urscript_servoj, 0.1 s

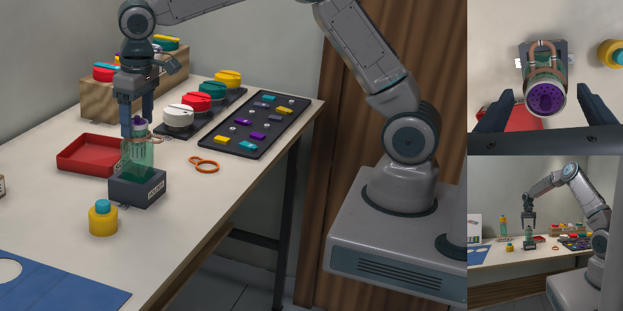R joints -1 35 29 80 -17 69 34, 598 198 171, -1 1 -100, 3 100 1, 76. Torso joints 442. Base. Camera -27 1347 746, 30 -85 -44, -93 -36 6
servoj([-0.0214, 0.6142, 0.5127, 1.3940, -0.2937, 1.2109, 0.5849])
rq_move(79)
set_torso([0.442])
set_base([0.000, 0.000, 0.0000])

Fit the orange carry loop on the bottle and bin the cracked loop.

servoj([-0.0229, 0.6260, 0.5072, 1.4191, -0.3011, 1.1749, 0.5855])
